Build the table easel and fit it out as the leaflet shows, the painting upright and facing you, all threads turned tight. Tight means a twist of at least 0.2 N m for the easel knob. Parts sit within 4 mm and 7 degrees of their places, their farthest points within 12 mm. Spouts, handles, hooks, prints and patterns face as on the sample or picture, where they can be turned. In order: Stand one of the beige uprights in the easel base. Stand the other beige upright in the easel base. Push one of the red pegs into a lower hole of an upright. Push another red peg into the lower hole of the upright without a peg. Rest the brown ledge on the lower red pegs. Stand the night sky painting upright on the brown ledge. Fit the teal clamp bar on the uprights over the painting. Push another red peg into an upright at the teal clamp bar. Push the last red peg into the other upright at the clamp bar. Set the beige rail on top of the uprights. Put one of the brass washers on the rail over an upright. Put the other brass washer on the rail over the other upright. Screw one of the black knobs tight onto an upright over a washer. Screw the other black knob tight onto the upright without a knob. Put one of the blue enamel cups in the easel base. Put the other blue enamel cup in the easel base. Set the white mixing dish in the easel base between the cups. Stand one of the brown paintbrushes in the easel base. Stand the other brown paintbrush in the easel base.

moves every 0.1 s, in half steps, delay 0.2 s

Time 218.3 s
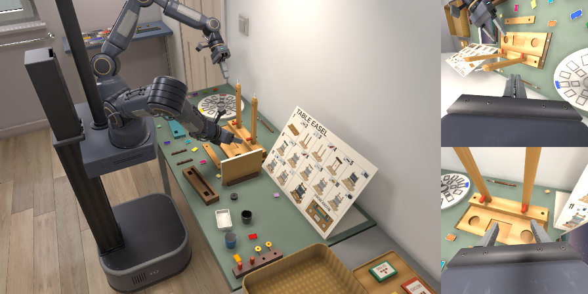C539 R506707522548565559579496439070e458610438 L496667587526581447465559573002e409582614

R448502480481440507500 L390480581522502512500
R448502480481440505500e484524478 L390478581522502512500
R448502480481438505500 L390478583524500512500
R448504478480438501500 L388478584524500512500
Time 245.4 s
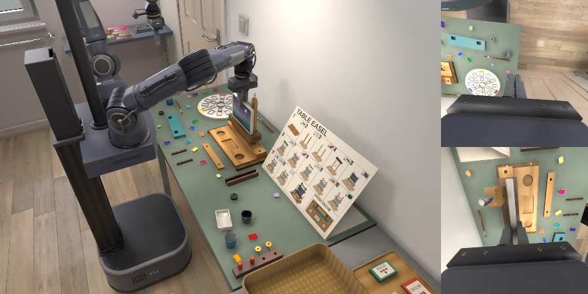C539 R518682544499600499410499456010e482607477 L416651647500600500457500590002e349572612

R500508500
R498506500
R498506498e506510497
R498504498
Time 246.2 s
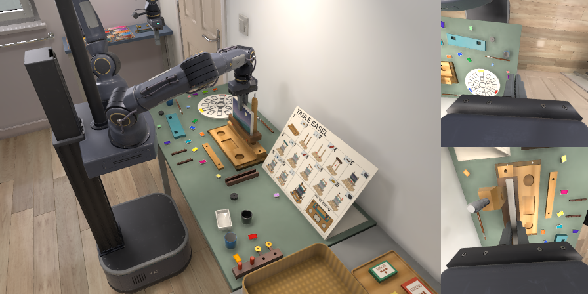C539 R518685544499600499410499456010e483609477 L416651647500600500457500590002e349572612

hold
hold
hold
hold
hold
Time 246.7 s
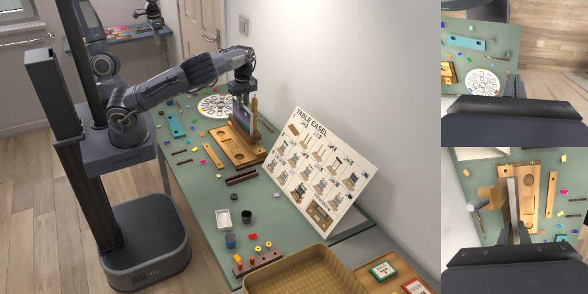C539 R518685544499600499410498456025e483609477 L416651647500600500457500590002e349572612

hold
R500498498
hold
hold
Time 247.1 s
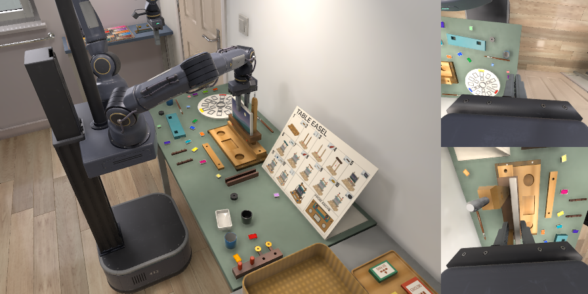C539 R518685544499600499410498456025e483609477 L416651647500600500457500590002e349572612

hold
hold
hold
hold
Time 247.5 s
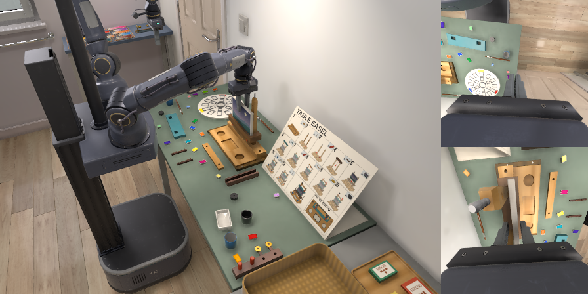C539 R518685544499600499410498456025e483609477 L416651647500600500457500590002e349572612

hold
hold
R498496498
R498484498
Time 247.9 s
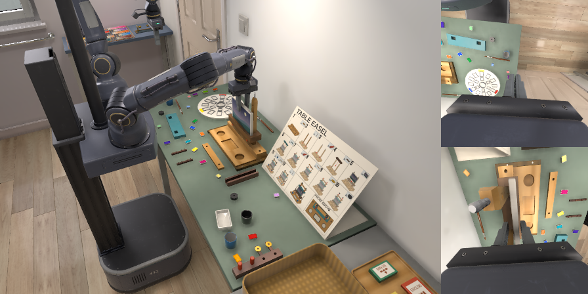C539 R518685544499600499410498456025e483609477 L416651647500600500457500590002e349572612

R498468500
R496450501
R490440504
R470452513
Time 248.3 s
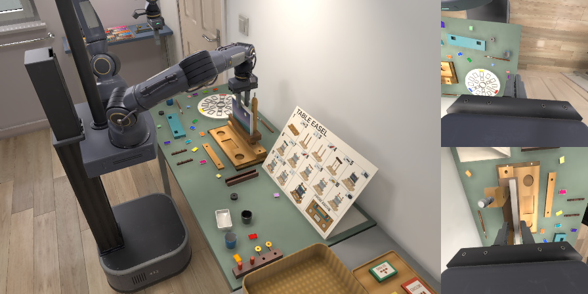C539 R518679544499600499410498456025e481606477 L416651647500600500457500590002e349572612

R445472525500502500500
R421506536e491486508
R406532542500504500540e498494514
R400548545502504500540e504498522
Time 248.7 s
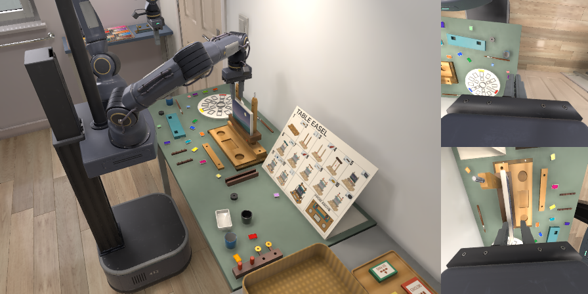C539 R510673548499600499410499457025e478602478 L416651647500600500457500590002e349572612

R396554546502504500540e509502531
R398558543500504500540
R398560543500504500540
R398560545502504500533
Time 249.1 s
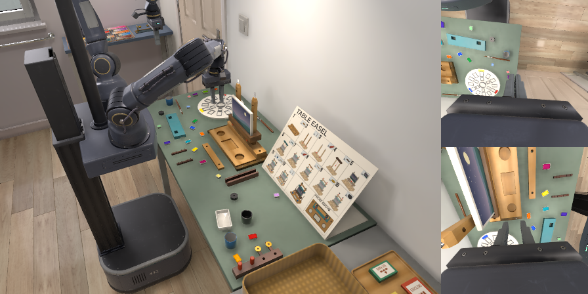C539 R489684557500600499409499460031e479601483 L416651647500600500457500590002e349572612

R398558545
R398558545500504502500e514524583
R398558543e511528589
R398560543502504500500e502530599
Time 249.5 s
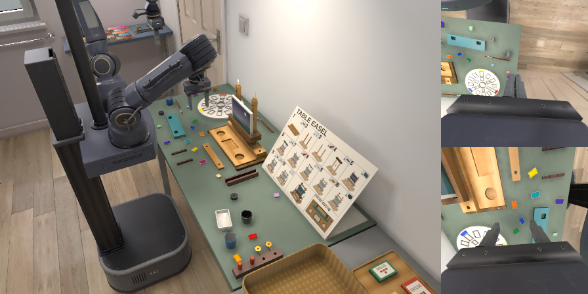C539 R467697567500600499408500462068e481603496 L416651647500600500457500590002e349572612

R404556542e493528603
R413550537502504500500e489528593
R430540530
R452526518
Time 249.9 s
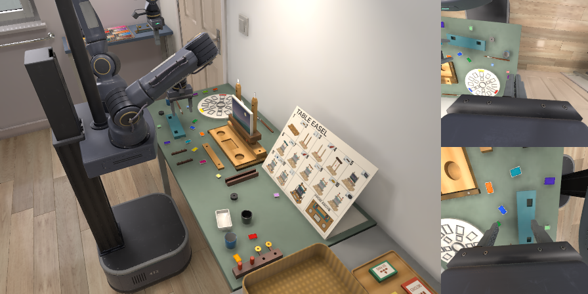C539 R444711577500600500406500465071e481610522 L416651647500600500457500590002e349572612

R473514511
R487506504
R492504501
R496502501500502500500
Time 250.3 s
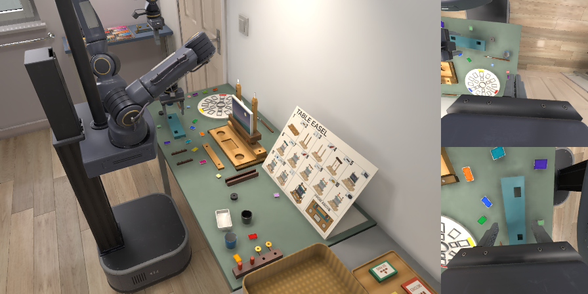C539 R437715580500600500406500465071e479613530 L416651647500600500457500590002e349572612

hold
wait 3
R499498496
hold
R499498496
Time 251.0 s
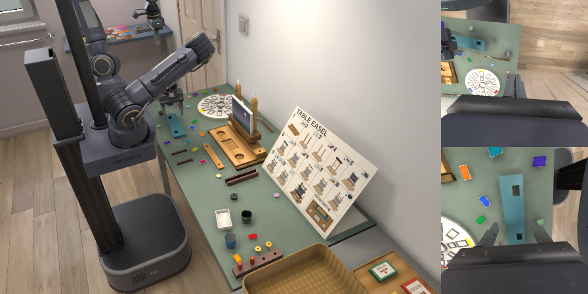C539 R437715581500600500406500466071e479613531 L416651647500600500457500590002e349572612

hold
hold
hold
R500512498
R500526498
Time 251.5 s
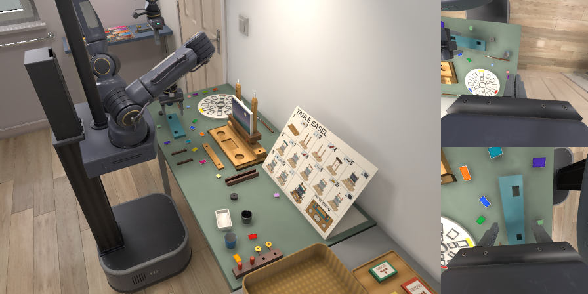C539 R437715580500600500406500466071e479613531 L416651647500600500457500590002e349572612

R500540498
R500548498
R500550498
R500542498e507532515
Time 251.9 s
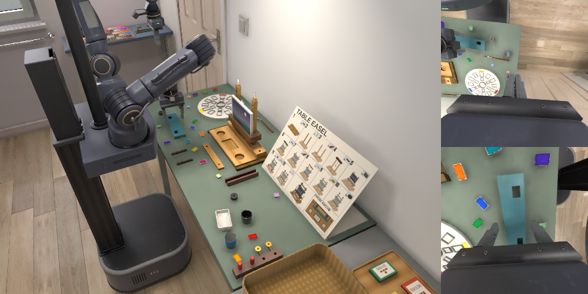C539 R437721580500600500406500466071e479616533 L416651647500600500457500590002e349572612

R498530498
R500518498
R500508498
R500502498
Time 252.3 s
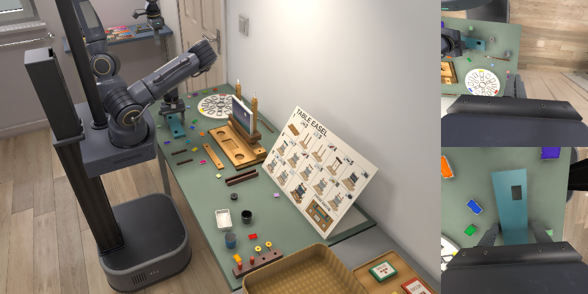C539 R437730580500600500406500466071e480622537 L416651647500600500457500590002e349572612

hold
R498500498500498500470
hold
R500498498
hold
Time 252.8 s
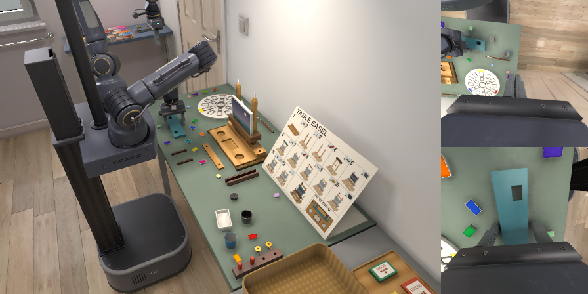C539 R437731580500600500406500466071e480623537 L416651647500600500457500590002e349572612

hold
hold
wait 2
R500482498
R501462496500504500500
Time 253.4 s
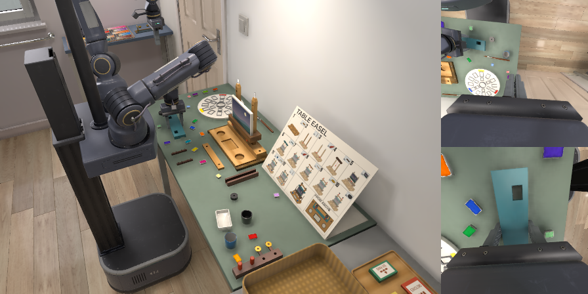C539 R437731580500600500406500465055e480623537 L416651647500600500457500590002e349572612

R509442492502516500500
R518430489500528500500
R530422485500544500500e502448439
R541416481500558500500
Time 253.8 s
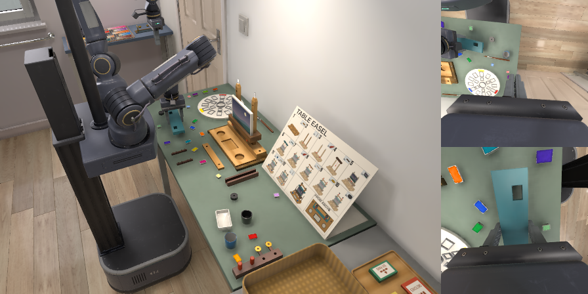C539 R438722580500600500404500473055e479617534 L416651647500600500457500590002e349572612

R545412478500564500500
R545412476500564500500
R545414476500564500500
R545416478500564500500e479452433
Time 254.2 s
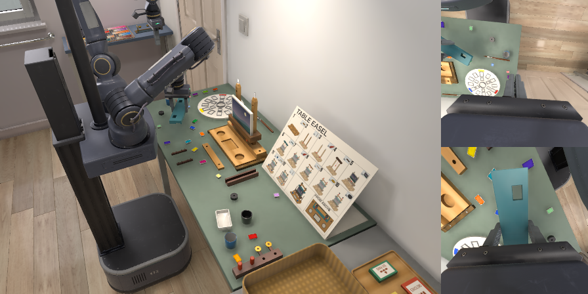C539 R447704576500600500401500514055e478605520 L416651647500600500457500590002e349572612

R545414480500564500500
R545416478500564500500
R545412478500566500500
R545412478500564500500
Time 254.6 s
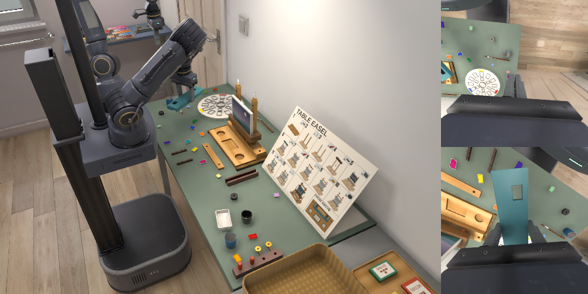C539 R458684571500600500422500563055e471591502 L416651647500600500457500590002e349572612

R545414478500564500500
R547416476500564500500e465472463
R547418476500564500500e470478468
R551426475500564500500
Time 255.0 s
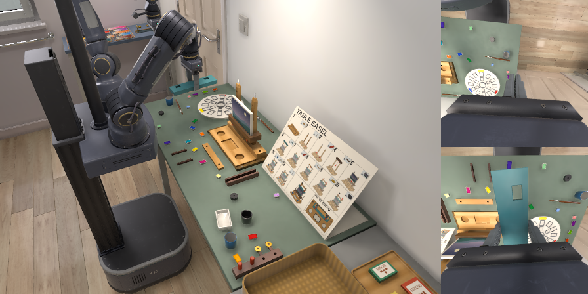C539 R468665567500600500461500592055e463583492 L416651647500600500457500590002e349572612

R556434472500566498500
R560446472500562498500
R568456468500564500500
R573470465500564500500
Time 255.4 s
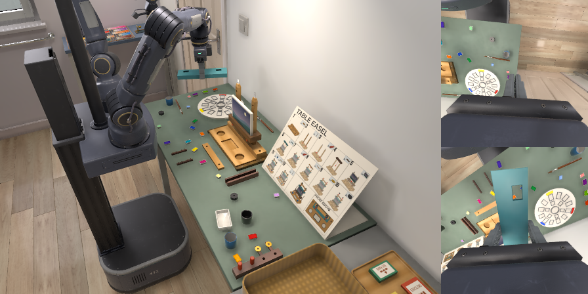C539 R480651562500600500507500600055e457579488 L416651647500600500457500590002e349572612

R581482462500566500500
R584490460500564500500
R588494459500564498500e522516500
R588498459498564498500
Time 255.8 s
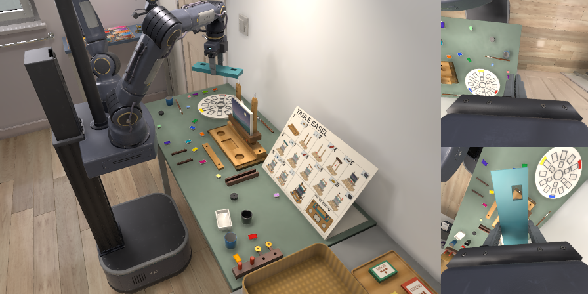C539 R495647555500600500547500588055e457580487 L416651647500600500457500590002e349572612

R583500460500560500500
R575502463500554500500
R552518473500538498500
R528532487500522498500
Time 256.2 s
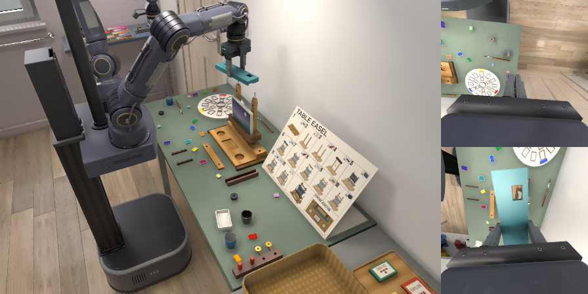C539 R515647546499600500584501554055e463584488 L416651647500600500457500590002e349572612

R509534494
R502526498
R498516498500500500500
R498508498
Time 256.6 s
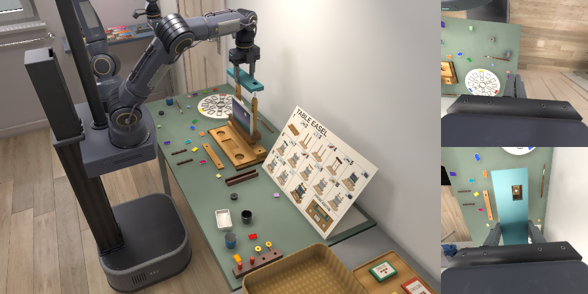C539 R520653544500600500589500545055e465585489 L416651647500600500457500590002e349572612

hold
R498500498
hold
hold
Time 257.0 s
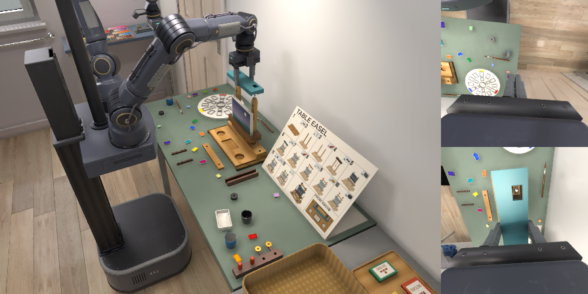C539 R520655544500600500589500545055e466586489 L416651647500600500457500590002e349572612

hold
hold
R496498501
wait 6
R498506498
R498516500
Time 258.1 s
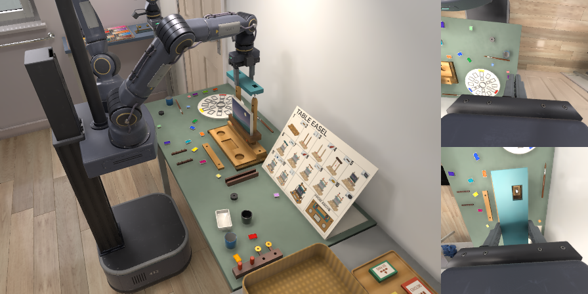C539 R519655545500600500589500545055e466586489 L416651647500600500457500590002e349572612

R498522500
R498522500
R498522498
R498524498
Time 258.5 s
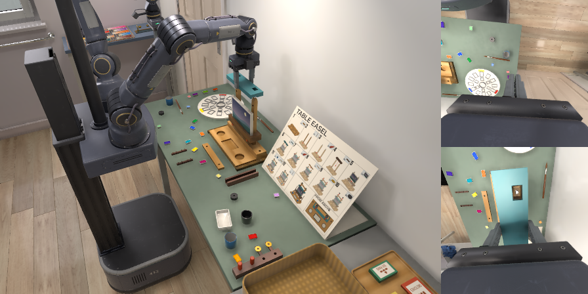C539 R519659545500600499589500545055e466586489 L416651647500600500457500590002e349572612

R500522498
R500516498
R498508498
hold
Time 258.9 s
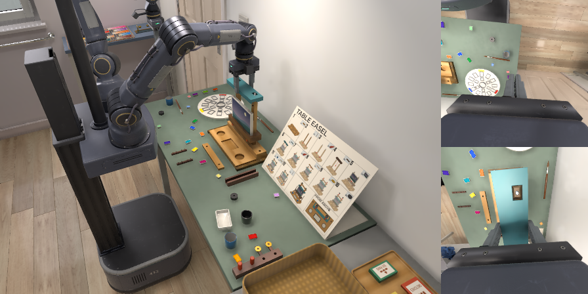C539 R519664545500600500589500545055e467587489 L416651647500600500457500590002e349572612

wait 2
R500508500
R500520498502500500500
R498532498
R498538498e514514498
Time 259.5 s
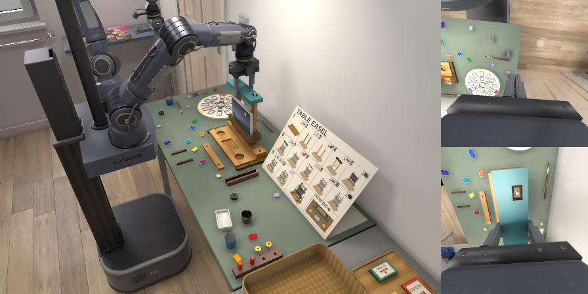C539 R519666545500600500589500545055e468588489 L416651647500600500457500590002e349572612

R498536498e516514497
R500530498
R498522498
R498516500
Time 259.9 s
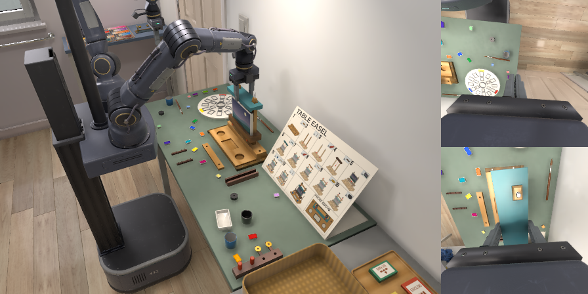C539 R520674545500600500589500545055e470590489 L416651647500600500457500590002e349572612

R498512498
R498510498
R498506498
hold
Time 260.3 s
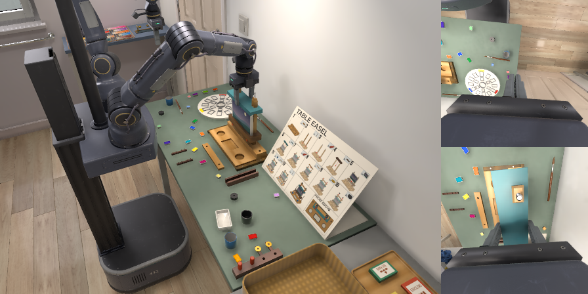C539 R519678545500600500589500545055e472591489 L416651647500600500457500590002e349572612

hold
R498500500500500500516
hold
hold
hold
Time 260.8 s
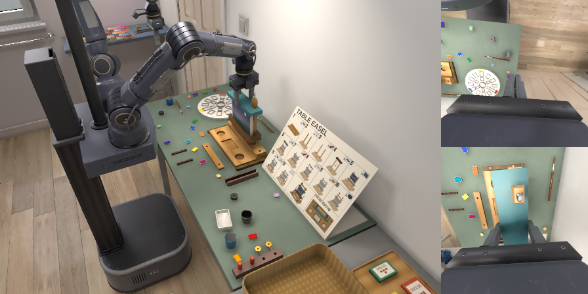C539 R519679545500600500589500545055e472591489 L416651647500600500457500590002e349572612

hold
hold
R500498498
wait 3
R498482498 L510500488
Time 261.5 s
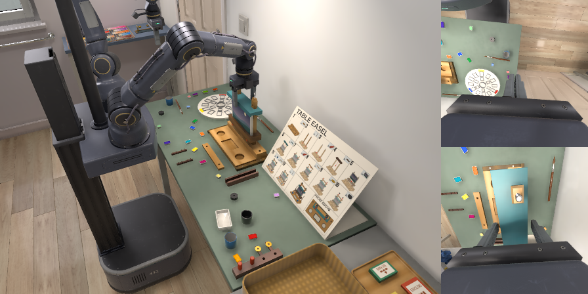C539 R520679545500600500589500545071e472591489 L416651647500600500457500590002e349572612

R495464497500500500460 L527504477498500498500
R489454484500500500460 L548508462495500497500
R480456463498500498460 L566510448493500497500
R464470431 L586512433491500495500
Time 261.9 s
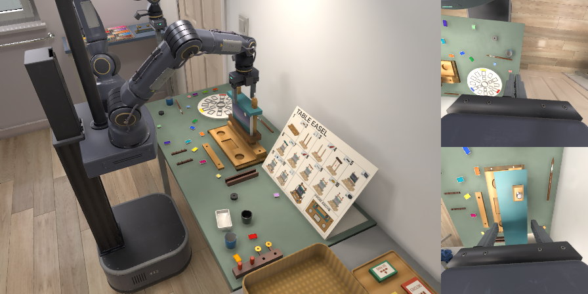C539 R519673544500600500589500545071e469589488 L422652642501600498457502590002e353571612

R450488407496500499500 L597514425489500494500
R441498390493500497467 L600516420489500494500
R434498383493500497500 L602518420489500494500
R431498380493502497500 L604518420489500494500
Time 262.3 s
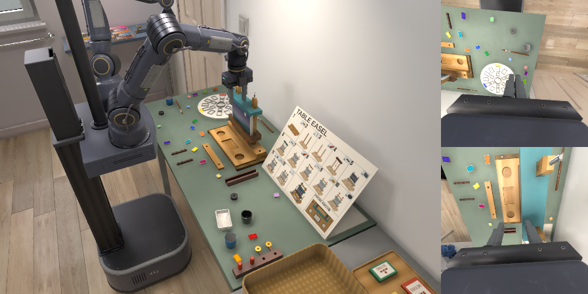C539 R510669526502600497589499545031e456580478 L442656628504600491457510590002e369570613

R436500383494502499500 L601516422489500494500
R440502382494500499500 L603516422489500494500e590514479
R445504377491500497500 L605516422489500494500
R457512373491500497500 L603516422489500494500
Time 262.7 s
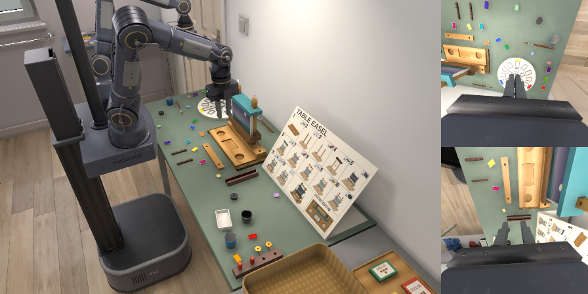C539 R498670503504600493589500545026e440574471 L462659613507598484457517589002e384571612

R468518369493500497500 L605516422488500492500
R483526373493502497500 L603516422488500492500
R495534371491502497500 L605516422488500492500
R509540373491500497500 L603516422489500494500
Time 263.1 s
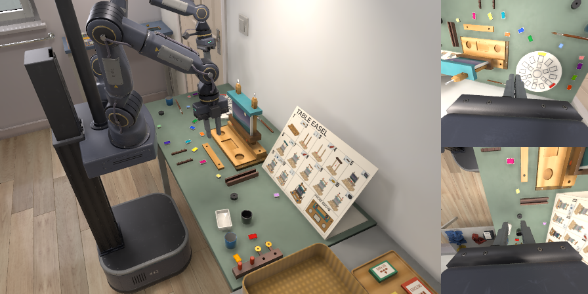C539 R490674473507599488590499544026e423571470 L487663595511596475458527587002e408578606

R520544375493500497500 L603514424489500494500
R526546376493500497500 L603514424489500494500
R528546378491500497500 L598514429489500494500
R529546380491502495500e560536460 L581512440491500493500
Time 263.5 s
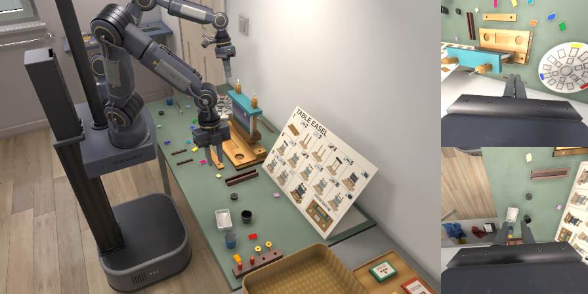C539 R494683446508598484590500544026e431573467 L510667578514594468460535584002e426590600

R530548377493502495500 L564508449493500493500
R528548378493500495500 L536504462495500495500
R531548381493500497500 L512502474495500497500
R531548381493500497500 L493500485
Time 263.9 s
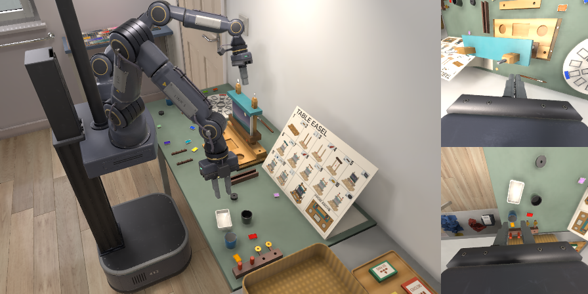C539 R500692423510597479590500543026e441579460 L523669567517591463461541583002e435600595

R530546386493500495500 L484498488
R527540394493500495500 L480496491
R524534413493500497500 L479498493
R517522444495500497500 L481498495
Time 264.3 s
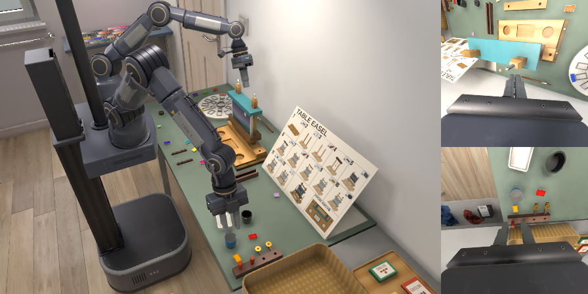C539 R506704395512596474590500543026e452595446 L522670563518591462461542582002e435599594

R511512470 L483500497
R506504485 L489498498
R503502493 L494498499
hold
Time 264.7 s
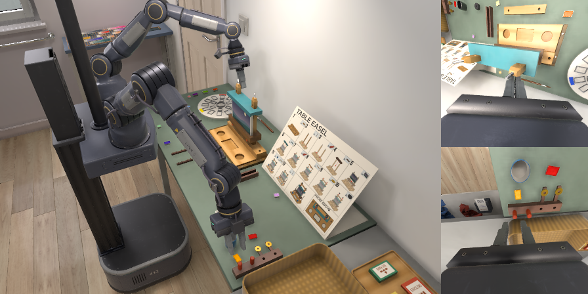C539 R509707386513595473590500543026e455601442 L519670562518591462461542582002e433596594

R500498500 L496498501
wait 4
R498498502
R499498504
hold
